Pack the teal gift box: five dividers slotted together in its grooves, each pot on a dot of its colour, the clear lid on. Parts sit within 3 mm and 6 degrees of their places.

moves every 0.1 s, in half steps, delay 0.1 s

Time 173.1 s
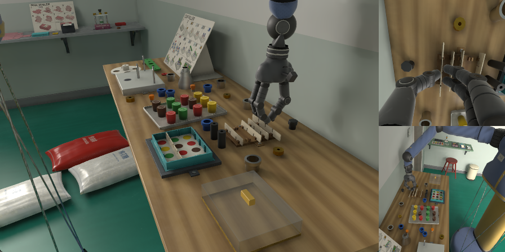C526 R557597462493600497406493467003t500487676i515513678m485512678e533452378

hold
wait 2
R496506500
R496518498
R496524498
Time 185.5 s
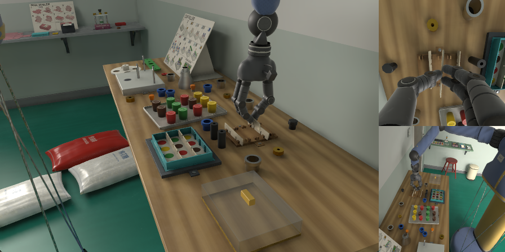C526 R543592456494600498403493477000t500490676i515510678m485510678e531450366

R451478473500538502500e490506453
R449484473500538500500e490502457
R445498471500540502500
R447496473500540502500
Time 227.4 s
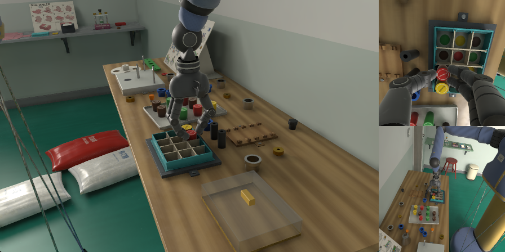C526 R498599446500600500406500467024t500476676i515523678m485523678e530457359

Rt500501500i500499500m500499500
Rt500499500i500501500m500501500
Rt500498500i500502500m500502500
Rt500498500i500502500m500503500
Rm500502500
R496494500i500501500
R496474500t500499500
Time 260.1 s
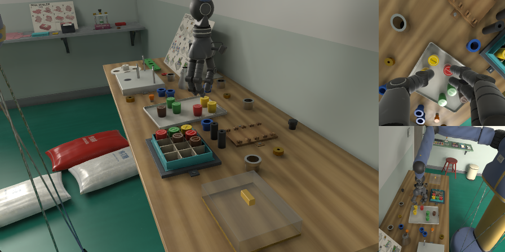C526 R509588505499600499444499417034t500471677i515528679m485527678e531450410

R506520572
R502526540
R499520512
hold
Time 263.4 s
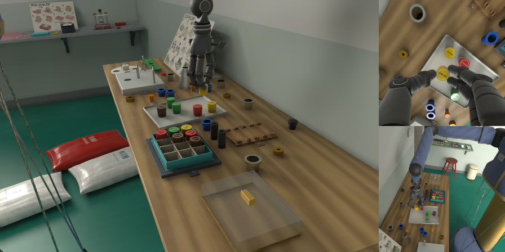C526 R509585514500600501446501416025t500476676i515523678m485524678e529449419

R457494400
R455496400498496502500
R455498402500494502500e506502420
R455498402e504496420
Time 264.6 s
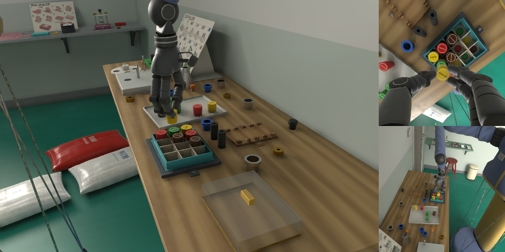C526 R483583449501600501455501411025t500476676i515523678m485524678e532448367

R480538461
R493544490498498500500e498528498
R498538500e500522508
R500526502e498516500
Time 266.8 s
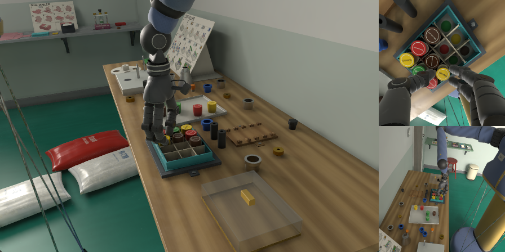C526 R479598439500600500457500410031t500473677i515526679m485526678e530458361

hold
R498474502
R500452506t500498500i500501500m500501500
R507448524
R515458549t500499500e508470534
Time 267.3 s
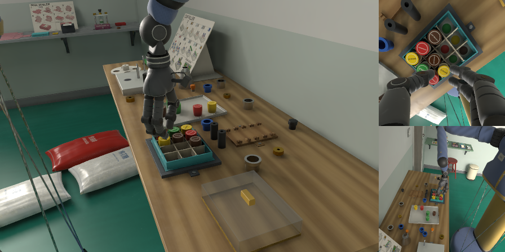C526 R479592440500600500457500410033t500472677i515527679m485527678e530455360

R530474574e511476559
R535488590500498500500e510486569
R537496594
R537496594500498500500
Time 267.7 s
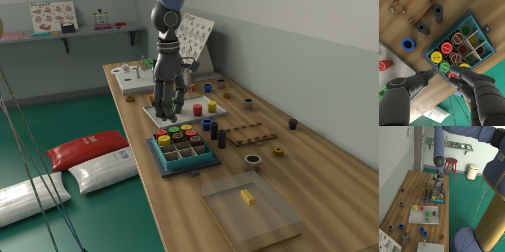C526 R486588457500600500458500409034t500471677i515527679m485527678e532450373

R537496594
R537496592500498498500e502496572
R537496594e500498572
R537498594502498498500e496500572
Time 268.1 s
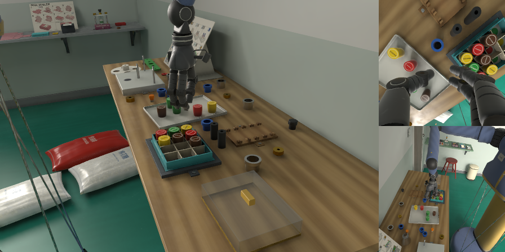C526 R495587477500600500459500409034t500471677i515527679m485527678e533449390

R535506592
R535510588502498498500
R523520561
R512524533
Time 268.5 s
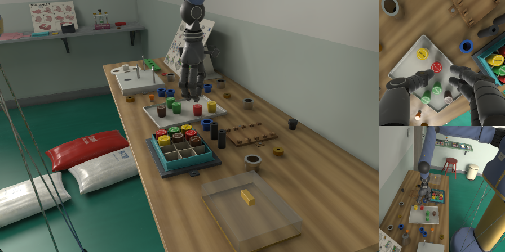C526 R503590498500600500460500408034t500471677i515527679m485527678e531451408

R503518510
hold
hold
R496496500
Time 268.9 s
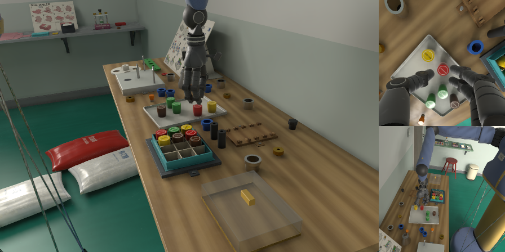C526 R504593499500600500460501408034t500471677i515527679m485527678e531453410

hold
hold
R498510502
R498522500
R496528500
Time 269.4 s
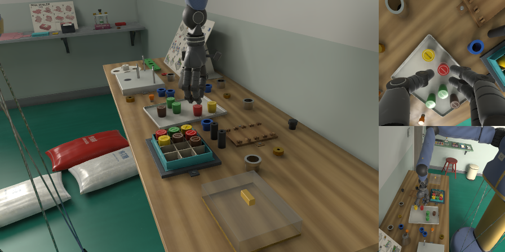C526 R504594499500600501460501408034t500471677i515527679m485527678e531453410

R496528500500498500500
R496520502
R498508502500500500500
hold
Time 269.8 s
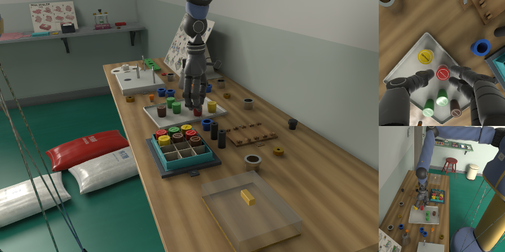C526 R504600499500600500461500408034t500471677i515527679m485527678e531457411

R496498500
Rt500505500i500494500m500496500
Rt500506500m500495500
Rt500506500i500494500m500495500
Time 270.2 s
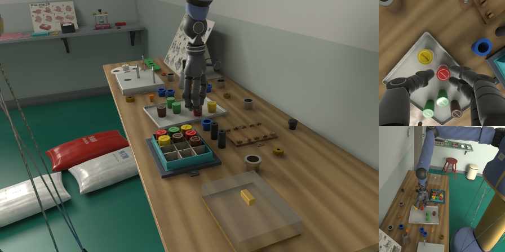C526 R504600499500600500461500408032t500472677i515526679m485527678e530458411

Rt500501500i500497499m500495500
Rt500503499i500497499m500498500
Rt500506498i500495498m500497499
hold
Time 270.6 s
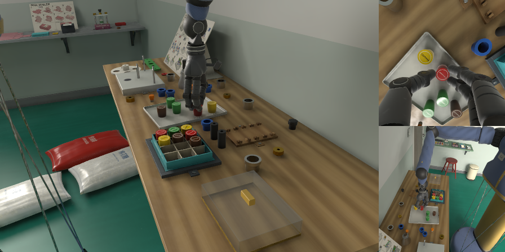C526 R504600499500600500461500408026t500475677i515522679m485523679e530458411

Rt500507498i500495499m500496499
hold
hold
R498484500
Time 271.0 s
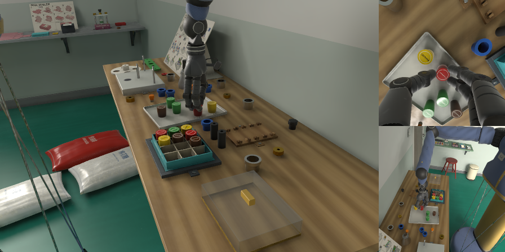C526 R504600499500600500461500408024t500476677i515522679m485523679e530458411

R498468500
R498452502
R496442498
R493438480
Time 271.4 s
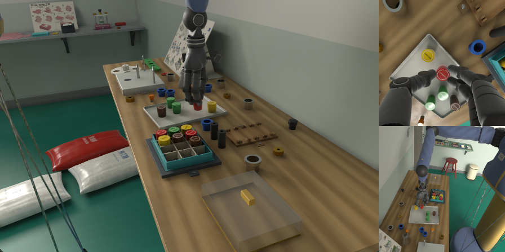C526 R504593499500600501461501408024t500476677i515522679m485523679e531454410

R490442459
R484462431500502500500
R481480411
R479494403498502500500
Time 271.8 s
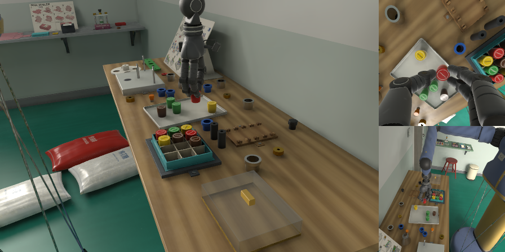C526 R502583488501600501460501408024t500476677i515522679m485523679e533448399

R479498403498502500500
R477498403498502502500e499498408
R477498403e495496408
R477498403498502500500e491502403
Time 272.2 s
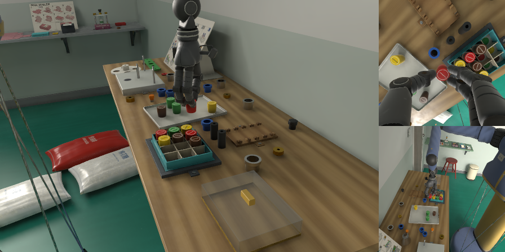C526 R498584466500600501459501409024t500476677i515522679m485523679e533447380

R479496403e487502401
R477500403500502500500e481504397
R479502403e477502395
R482508415498502502500e477508411
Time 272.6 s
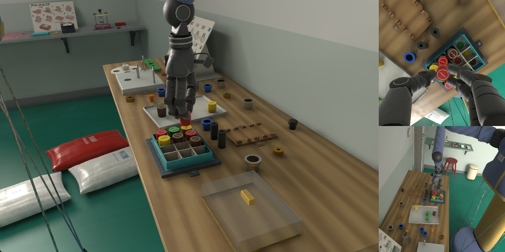C526 R494584445501600501457501410024t500476677i515522679m485523679e530448359

R483524433e479520433
R490540463e490524467
R497546490e498524494
R498538502
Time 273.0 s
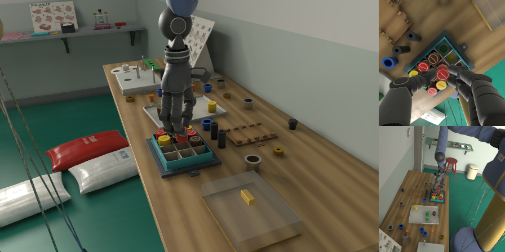C526 R492590433500600500457500410024t500476677i515522679m485523679e527451346

R498524502
R496512500m500495498
hold
hold
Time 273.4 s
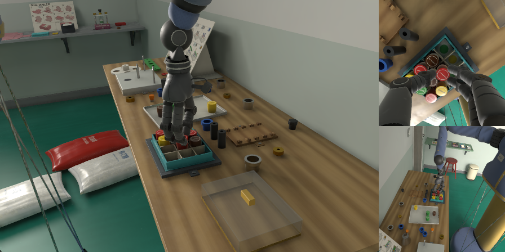C526 R492596433500600500457500410024t500476677i515522679m485523678e527454347

hold
R498502502
R498506502
R498510500
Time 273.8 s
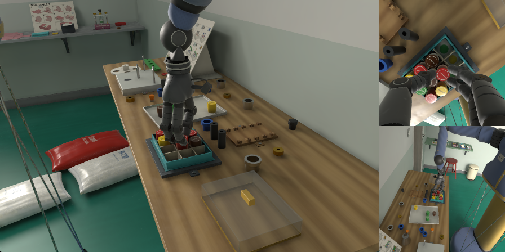C526 R492596433500600500457500410024t500476677i515522679m485523678e527455347

R496510500t500504499i500496499m500497499
Rt500501500i500499500m500499500
Rt500499500i500501500m500501500
Rt500498500i500502500m500502500
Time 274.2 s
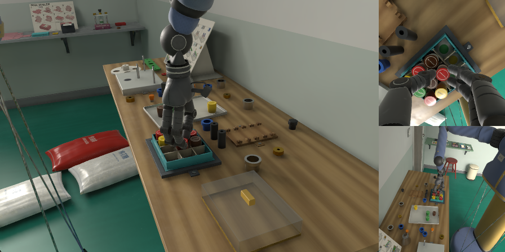C526 R492598433500600500457500410025t500475677i515523679m485523678e527456348

R498498502t500497500i500504500m500503500
Rm500503500
Ri500503500m500501500
hold
hold
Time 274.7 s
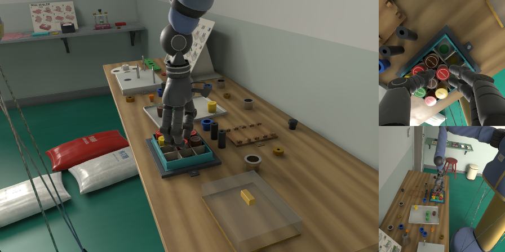C526 R492598433500600500457500410032t500472677i515527679m485526678e527456348

hold
R498474500
R498452504t500498499i500501499m500501499
R495448526500496498500t500499499
R491456552500494498500m500501500e516476547
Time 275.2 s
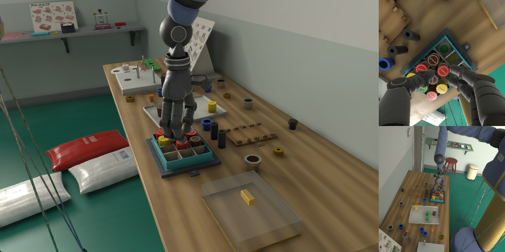C526 R492592434500600500457500410033t500471677i515528679m485527678e527454347

R490474578500492500500e520484583
R489488596500490500500
R489496600498488500500i500499500
R489498600500488500500
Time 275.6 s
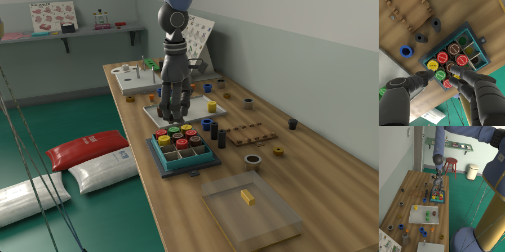C526 R490588451500600500464500407034t500471676i515528678m485528678e531450364

R489496598500490500500e509504599
R487496595500490500500e505502598
R487496597502490500500e499504594
R489498600502490500500e497502590
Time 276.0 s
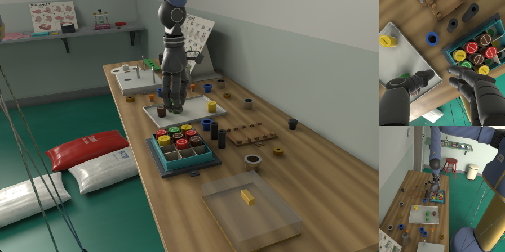C526 R488587473500600500471500404034t500471676i515527678m485528678e533451387

R489498600500490500500
R489498600500490498500
R489504598502488498500
R489510590502488500500
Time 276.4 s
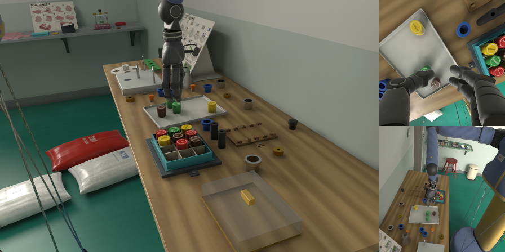C526 R486588495500600499479500402034t500471676i515527678m485527678e531452409

R491520562502490500500
R494526534502492498500
R497516512
hold
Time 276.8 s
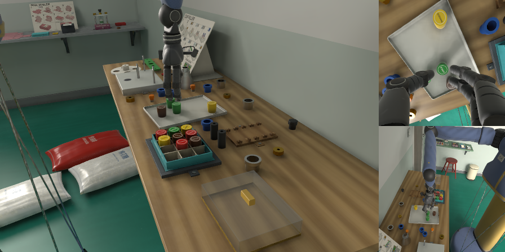C526 R484593506500600500486500401034t500471676i515527678m485527678e528455422

hold
R496498500500500500500
R496500500
R498510500
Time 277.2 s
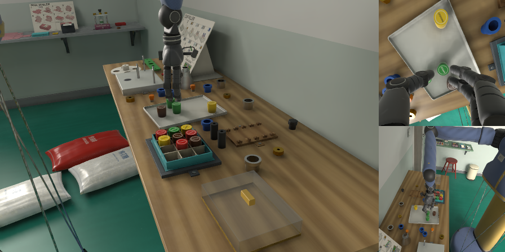C526 R484593506500600500486500401034t500471676i515527678m485527678e528456423

R498522500e498514504
R496528500e498514506
R496526500e498516504
R496518500e498518500
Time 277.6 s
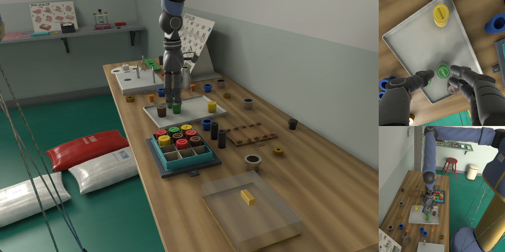C526 R484598506500600500486500401034t500471676i515527678m485527678e528458424

R498510502
R498502502
hold
Rt500504500i500496500m500496500
Rt500505500i500495500m500495500
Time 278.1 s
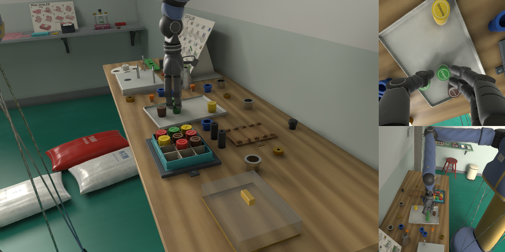C526 R484600507500600500486500401034t500471676i515527678m485527678e528460424

R498498500i500495500m500495500
Rt500505500i500495500m500495500
Rt500501500i500499500m500499500
Rt500504499i500497499m500497499
Rt500505498
Rt500506498i500495498m500495498
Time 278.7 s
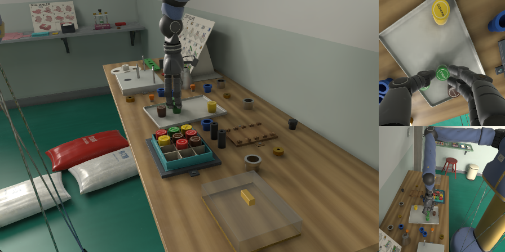C526 R484600506500600500486500401025t500475677i515523678m485523678e528460424

hold
hold
R498484500i500496499m500496499
R498468500
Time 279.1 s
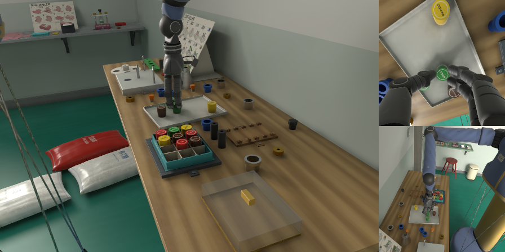C526 R484600506500600500486500401024t500475677i515522678m485522678e528460424

R496452500
R496444498
R497440482500504500500
R496442460500508500500
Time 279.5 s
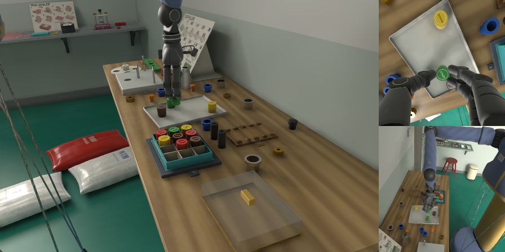C526 R484590506500600501486501401024t500475677i515522678m485523678e529455422

R494460432498510500500e515474435
R495480412498510500500e514486423
R493494404498510500500e512498415
R493498402500510502500e509498406
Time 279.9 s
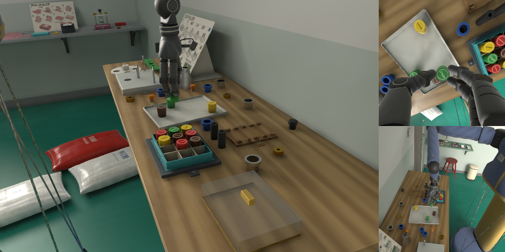C526 R484583490501600501478501402024t500475677i515522678m485523678e531449409

R493498402500510502500
R493498402498510500500
R493496404498510500500
R493498404498510500500
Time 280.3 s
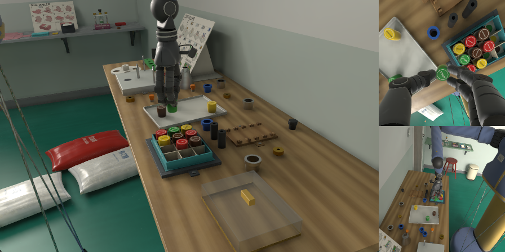C526 R483583469500600501471501404024t500475677i515522678m485523678e533449389

R493498402498512500500
R493498404500512500500e486500391
R493498404500510500500e482496389
R493502404498510500500
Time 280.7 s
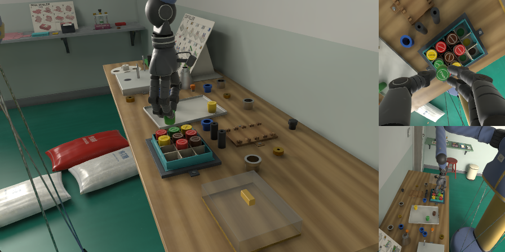C526 R483583447500600501463501407024t500475677i515522678m485523678e532449367

R494512418498510500500
R495524434498508500500
R496536464
R497544490
